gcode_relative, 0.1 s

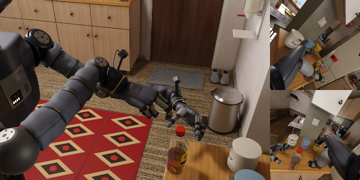R 615 -22 1190, 40 15 -91, 89 -29 34, 63, tips 15 7 125, 24 86 126, 6 86 125, -10 41 65, -22 39 59. L 703 100 1033, -17 -98 -7, -98 17 0, 96, tips 15 11 123, 21 -100 126, 4 -104 125, -13 -104 121, -28 -102 104. Camera 703 -639 1714, -20 79 -58, 97 25 0

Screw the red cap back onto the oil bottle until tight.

M2
